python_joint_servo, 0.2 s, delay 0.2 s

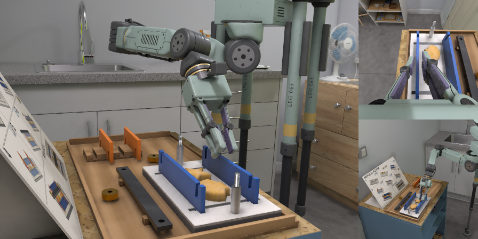R joints 54 97 -88 125 -97 45 20, 705 208 895, 38 59 -72, 84 -54 1, 18. Torso joints 619. Base. Camera 1311 523 1095, -80 -56 -22, -57 82 2
arm.servo_j([0.937, 1.696, -1.536, 2.189, -1.697, 0.789, 0.352])
arm.gripper.move(0.018)
torso.move(0.619)
base.move(0.000, 0.000, 0.000)

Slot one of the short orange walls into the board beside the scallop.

arm.servo_j([1.146, 1.692, -1.417, 2.230, -1.473, 0.853, 0.123])
